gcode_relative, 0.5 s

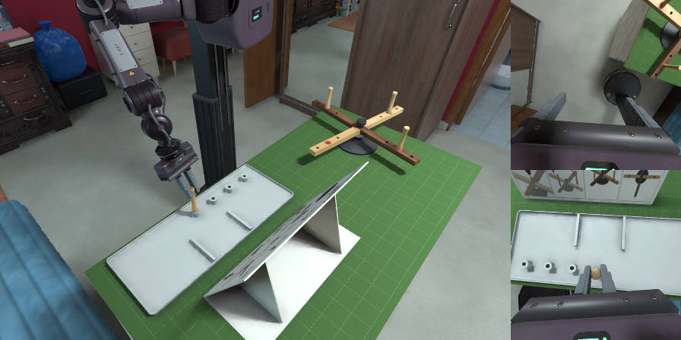R 237 -593 107, 42 -3 -91, -8 -100 0, 17. L 338 404 361, 0 0 -100, 0 -100 0, 110. Base. Camera 711 -1063 761, -37 65 -67, 87 49 0

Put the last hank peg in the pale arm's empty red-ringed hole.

T1 G91 G1 X0.3 Y0.3 Z33.9 A0.0 B0.0 C0.0 S0.5
T2 G91 G1 X-0.4 Y0.2 Z0.1
